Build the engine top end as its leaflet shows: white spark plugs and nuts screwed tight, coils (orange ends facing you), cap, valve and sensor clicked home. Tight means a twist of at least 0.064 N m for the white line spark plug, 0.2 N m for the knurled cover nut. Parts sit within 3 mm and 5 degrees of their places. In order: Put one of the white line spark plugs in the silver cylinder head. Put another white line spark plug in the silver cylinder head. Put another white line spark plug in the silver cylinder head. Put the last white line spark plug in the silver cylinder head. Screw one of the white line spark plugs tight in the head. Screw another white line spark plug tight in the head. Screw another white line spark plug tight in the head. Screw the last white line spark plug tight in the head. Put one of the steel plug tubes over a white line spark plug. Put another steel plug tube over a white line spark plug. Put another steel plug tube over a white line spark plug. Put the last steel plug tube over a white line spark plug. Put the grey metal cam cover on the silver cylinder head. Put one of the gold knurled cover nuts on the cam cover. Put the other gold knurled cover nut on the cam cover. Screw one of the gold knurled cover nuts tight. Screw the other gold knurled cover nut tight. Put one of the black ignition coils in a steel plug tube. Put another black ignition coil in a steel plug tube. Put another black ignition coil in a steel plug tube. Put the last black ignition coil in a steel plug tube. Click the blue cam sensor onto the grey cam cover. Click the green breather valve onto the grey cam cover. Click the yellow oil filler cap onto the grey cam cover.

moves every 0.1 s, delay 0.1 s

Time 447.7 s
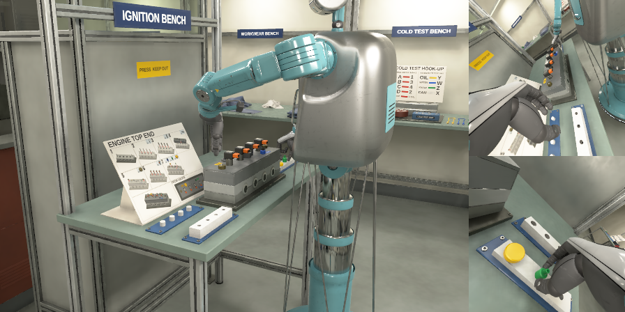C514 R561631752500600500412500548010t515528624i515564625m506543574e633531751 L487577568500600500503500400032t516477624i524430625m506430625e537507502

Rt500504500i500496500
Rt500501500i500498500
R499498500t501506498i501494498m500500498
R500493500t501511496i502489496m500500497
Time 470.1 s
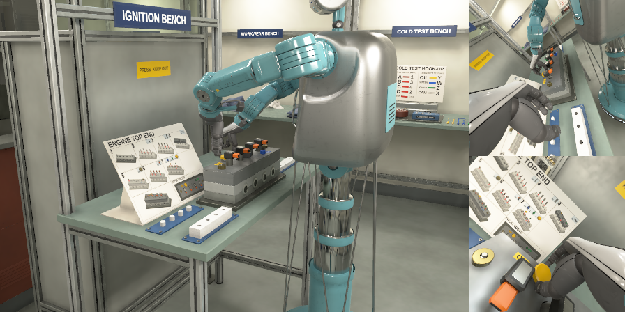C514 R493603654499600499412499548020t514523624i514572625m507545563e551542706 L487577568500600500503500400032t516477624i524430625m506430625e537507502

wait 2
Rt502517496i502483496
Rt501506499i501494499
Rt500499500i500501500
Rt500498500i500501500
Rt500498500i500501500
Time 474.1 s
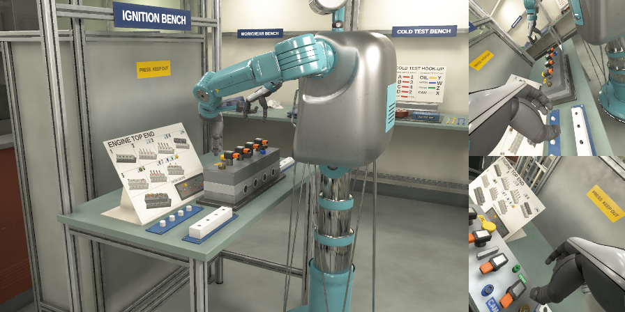C514 R523575699500600500403500524037t515511624i515582625m507544574e592520752 L487577568500600500503500400032t516477624i524430625m506430625e537507502

hold
hold
hold
hold
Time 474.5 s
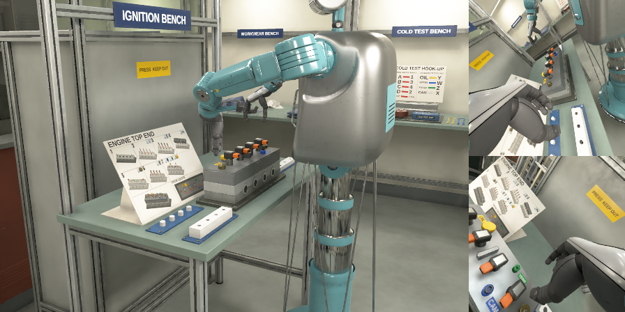C514 R523575699500600500403500524037t515511624i515582625m507544574e592520752 L487577568500600500503500400032t516477624i524430625m506430625e537507502

done
